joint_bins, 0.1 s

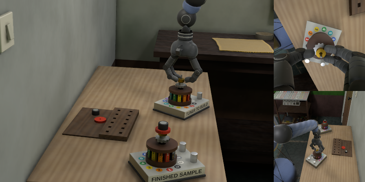R joints 130 35 -131 123 -60 19 -163, 642 -193 133, 0 0 -100, 90 -44 0, 23, tips 0 -23 158, 15 22 160, -15 22 160. Torso joints 565. Base. Camera 789 1602 718, 2 -94 -33, -100 -3 4

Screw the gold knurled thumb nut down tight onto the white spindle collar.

128 128 128 128 128 128 128 36 128 129 128 128 126 128 128 126 128 128 128 128 128
